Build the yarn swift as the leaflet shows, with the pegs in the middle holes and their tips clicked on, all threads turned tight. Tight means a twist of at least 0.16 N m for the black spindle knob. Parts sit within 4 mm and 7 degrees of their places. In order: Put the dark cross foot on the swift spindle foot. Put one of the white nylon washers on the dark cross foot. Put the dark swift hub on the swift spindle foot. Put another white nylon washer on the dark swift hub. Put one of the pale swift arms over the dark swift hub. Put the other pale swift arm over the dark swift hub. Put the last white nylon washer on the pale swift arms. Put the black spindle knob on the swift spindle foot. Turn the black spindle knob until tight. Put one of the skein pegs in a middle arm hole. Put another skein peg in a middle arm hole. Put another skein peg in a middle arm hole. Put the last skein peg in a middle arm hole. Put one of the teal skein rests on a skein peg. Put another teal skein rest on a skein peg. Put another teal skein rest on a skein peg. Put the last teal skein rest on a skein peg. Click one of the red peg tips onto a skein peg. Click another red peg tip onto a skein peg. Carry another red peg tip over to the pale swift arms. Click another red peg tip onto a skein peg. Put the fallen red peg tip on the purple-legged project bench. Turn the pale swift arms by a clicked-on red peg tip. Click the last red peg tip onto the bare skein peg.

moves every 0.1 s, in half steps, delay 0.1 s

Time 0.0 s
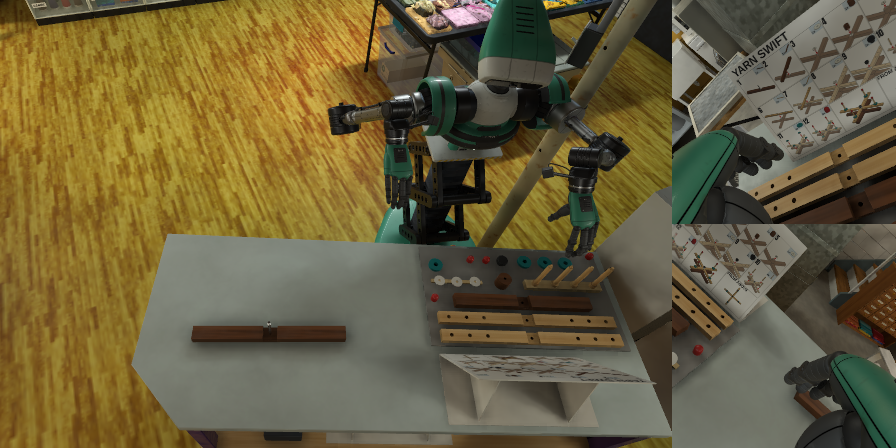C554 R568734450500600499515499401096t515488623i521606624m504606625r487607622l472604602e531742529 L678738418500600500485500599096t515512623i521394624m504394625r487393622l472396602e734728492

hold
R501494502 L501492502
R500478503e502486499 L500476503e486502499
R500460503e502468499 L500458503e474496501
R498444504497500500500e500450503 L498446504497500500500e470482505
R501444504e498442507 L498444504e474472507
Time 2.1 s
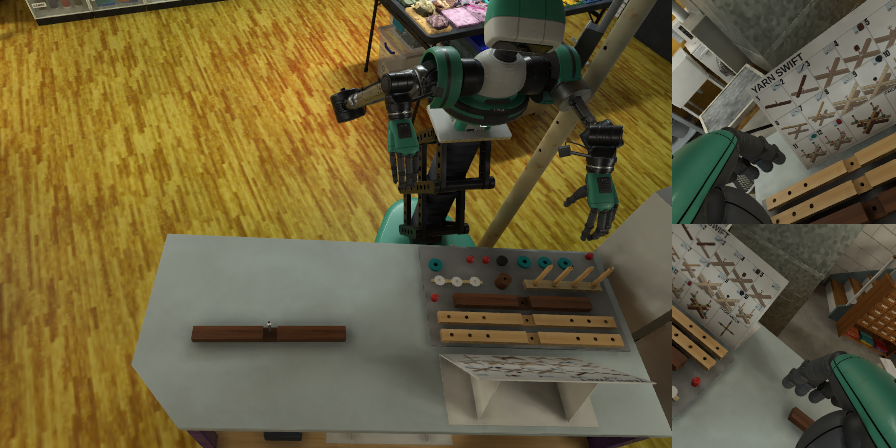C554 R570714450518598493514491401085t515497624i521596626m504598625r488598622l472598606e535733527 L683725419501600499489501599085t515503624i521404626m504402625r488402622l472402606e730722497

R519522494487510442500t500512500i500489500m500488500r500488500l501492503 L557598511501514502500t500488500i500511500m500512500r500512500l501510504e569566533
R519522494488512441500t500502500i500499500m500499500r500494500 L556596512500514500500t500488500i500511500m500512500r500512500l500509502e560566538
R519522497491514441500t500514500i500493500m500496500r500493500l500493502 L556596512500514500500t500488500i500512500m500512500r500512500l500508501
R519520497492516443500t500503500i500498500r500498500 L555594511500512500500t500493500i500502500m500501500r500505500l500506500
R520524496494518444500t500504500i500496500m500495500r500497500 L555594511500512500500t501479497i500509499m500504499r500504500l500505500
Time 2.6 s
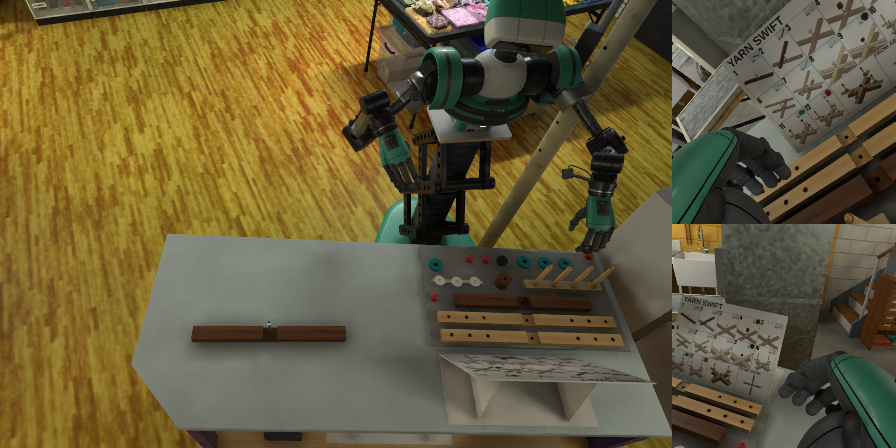C554 R576719448563575480495479402061t515511625i521585626m504588625r488585622l473587609e549759527 L697750422500600499501501600052t515487624i521420626m504419625r488419622l473415609e746738507

R522524494495518443500t500499500i500498500m500495500l500499500 L550586509500512500500t500499500i500502500m500503500r500502500
R522524494495520443500t501516498i500492499 L541566507500510500500t500491499i500508499m500505499l500503500
R520522496496520445500t500501500i500499500m500498500r500499500 L525544504500506500500t499507501i500499500m500502500
R520524496496520445500t500498500 L511520504m500501500
R520522496496522445500 L503506500
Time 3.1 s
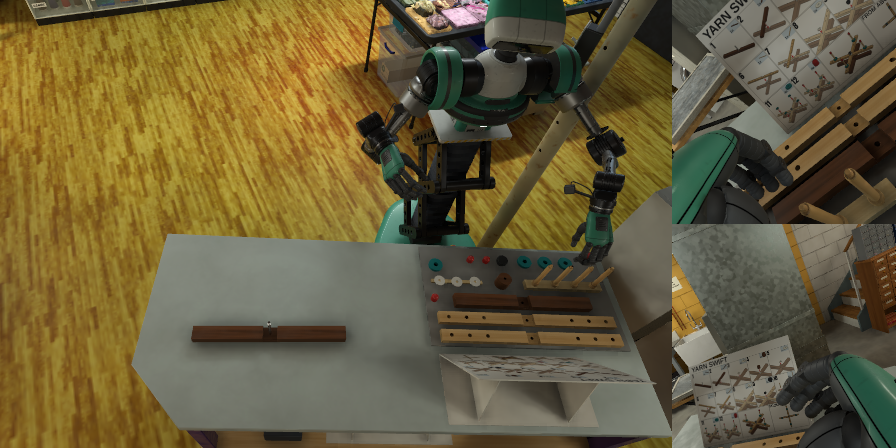C554 R583724446587536465469485406053t515515624i521582625m504584625r488584622l473586609e570777534 L706765424500600499508501600043t515481624i521424625m504422625r488421622l473420609e752745516

R521522497496522445500 L500500500t500503500
R521520497496522450500t500498500e576534556
R517516498498516462500e540518561
R510510499499510474500e512506550
R504504502498504486500e503502527
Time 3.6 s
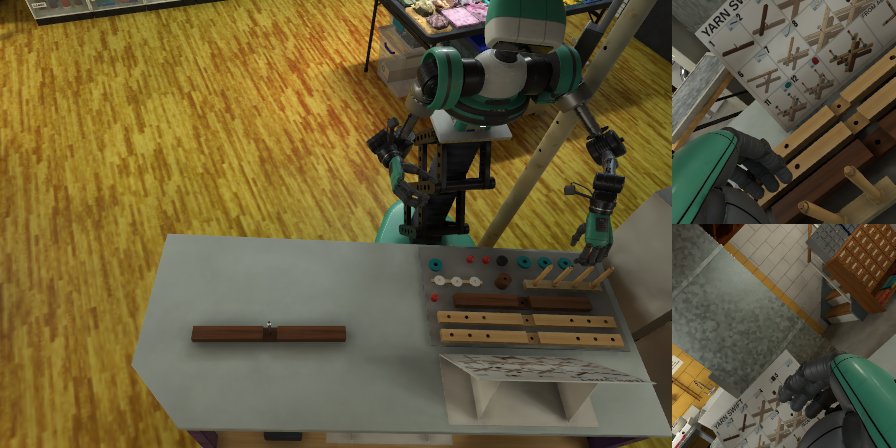C554 R587727445587501451451499413058t515510624i521583626m504584625r488584622l473586609e585785547 L706765424500600499508501600047t515484624i521423625m504422625r488421622l473420609e752745516

hold
hold
hold
hold
R500500500
B500498501
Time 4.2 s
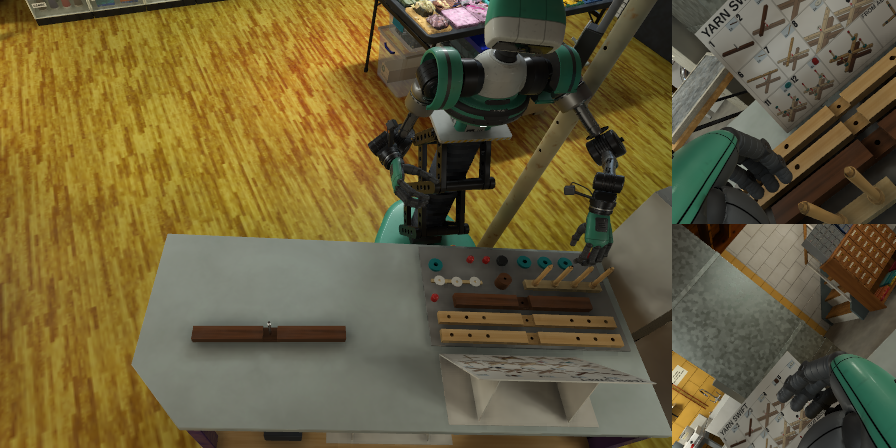C554 R587727445587499450450500413058t515510624i521583626m504584625r488584622l473586609e585785548 L706765423500600499508501600047t515484624i521423625m504422625r488421622l473420609e752745515

B501490503
B503479506
B505468509
B506458512
B507450514
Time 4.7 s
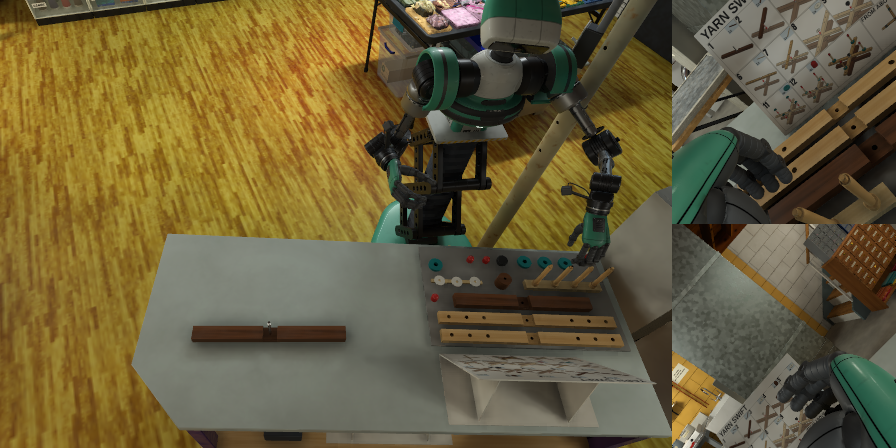C554 R583727442588500452452500412058t515510624i521583626m504584625r488584622l473586609e578785545 L702765423500600499507501600047t515484624i521423625m504422625r488421622l473420609e746745515

B508444516
B509440517
B509437518
B509437518
B509440517
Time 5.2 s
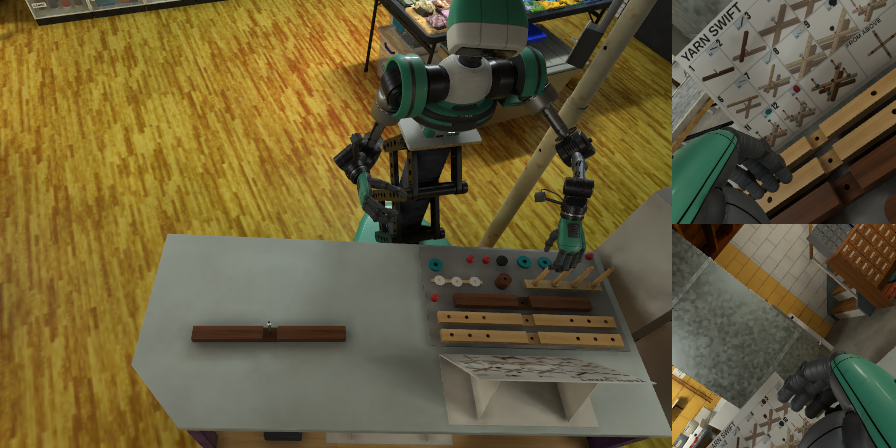C554 R559727427590499457457500410058t515510624i521583626m504584625r488584622l473586609e546785529 L679765415500600499500501600047t515484624i521423625m504422625r488421622l473420609e716745510

B508445516
B507451514
B505459512
B504469509
B503479506
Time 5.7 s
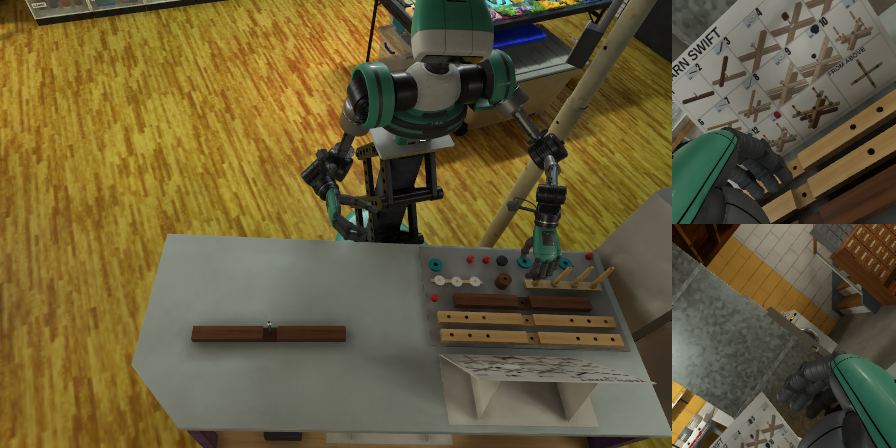C554 R541728415593499462462500407058t515510624i521583626m504584625r488584622l473586609e525785516 L661765409501600500495500600047t515484624i521423625m504422625r488421622l473420609e695745506

hold
hold
hold
hold
hold
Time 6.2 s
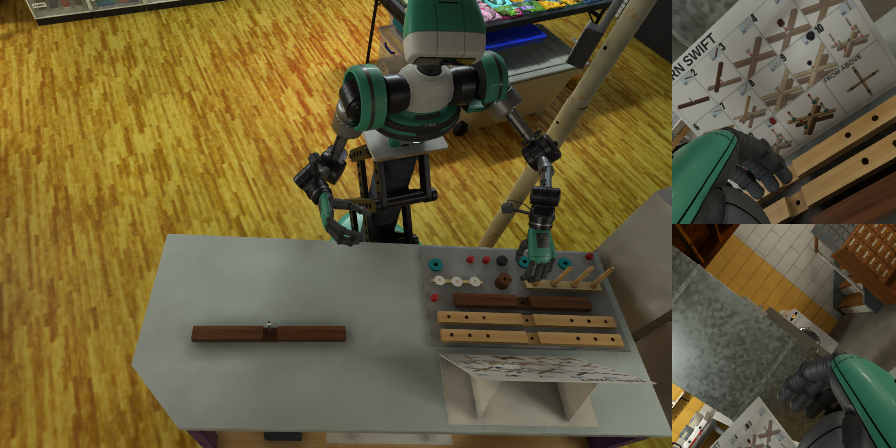C554 R540727413593499463463500407058t515510624i521583626m504584625r488584622l473586609e523785515 L660765408500600499495501600047t515484624i521423625m504422625r488421622l473420609e694745505

hold
hold
hold
hold
hold
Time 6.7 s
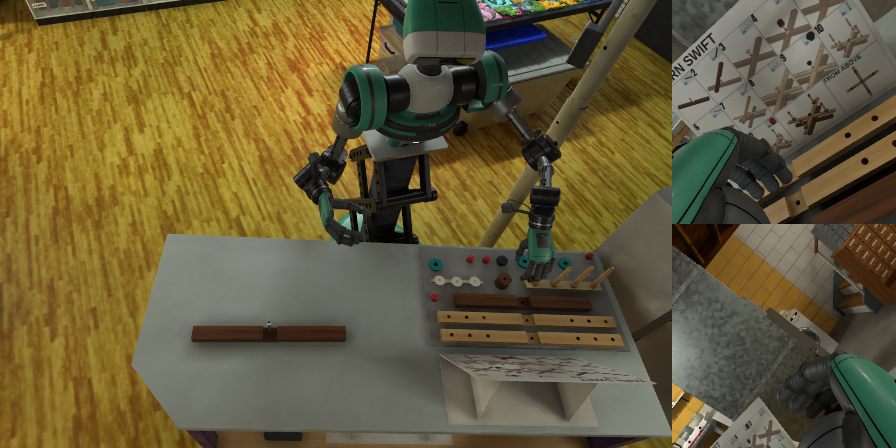C554 R539727413593499463463500407058t515510624i521583626m504584625r488584622l473586609e523785515 L660765408500600499495501600047t515484624i521423625m504422625r488421622l473420609e693745505

hold
L507520502500502500500
L515542505
L525566510500504500500
L531576510500506500500
